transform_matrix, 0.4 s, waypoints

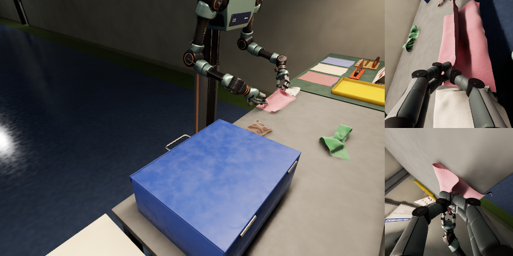R 411 -120 873, 45 71 -54, -75 -2 -66, 0, tips 0 1 143, 12 -9 141, -12 3 148. L 420 146 873, 45 -71 -54, -77 0 -64, 0, tips 0 -1 144, 12 -3 146, -12 -2 146. Base. Camera 888 -1325 1458, -55 64 -54, 76 65 0
right matrix: 0.479 -0.751 0.455 0.411 -0.706 -0.022 0.708 -0.120 -0.522 -0.660 -0.540 0.873; gripper: 0.000; thumb: 0.000 0.001 0.143; index: 0.012 -0.009 0.141; middle: -0.012 0.003 0.148
left matrix: -0.454 -0.767 0.453 0.420 -0.708 0.001 -0.707 0.146 0.542 -0.641 -0.543 0.873; gripper: 0.000; thumb: 0.000 -0.001 0.144; index: 0.012 -0.003 0.146; middle: -0.012 -0.002 0.146
base: 0.000 0.000 0.000

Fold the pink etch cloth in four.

right matrix: 0.502 -0.720 0.479 0.396 -0.710 -0.026 0.704 -0.118 -0.495 -0.693 -0.524 0.863; thumb: 0.000 0.024 0.126; index: 0.012 -0.020 0.133; middle: -0.012 -0.024 0.131
left matrix: -0.477 -0.737 0.478 0.405 -0.707 0.000 -0.707 0.149 0.521 -0.675 -0.522 0.865; thumb: 0.000 -0.027 0.125; index: 0.012 0.020 0.133; middle: -0.012 0.021 0.133
